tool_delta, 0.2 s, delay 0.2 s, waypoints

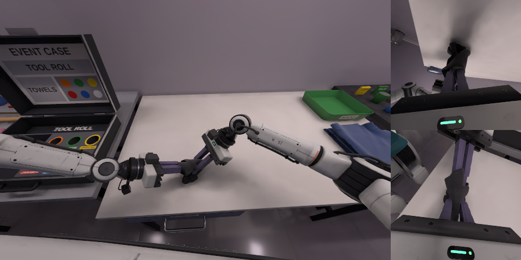R -10 497 240, -60 77 -22, -34 0 94, 19. L -34 467 232, 81 51 29, -51 36 78, 8. Base. Head 5 48. Camera 1365, 0 74 67, 100 0 0

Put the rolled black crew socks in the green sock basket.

R500500500501500501494 L500499485499501499501 B500500500
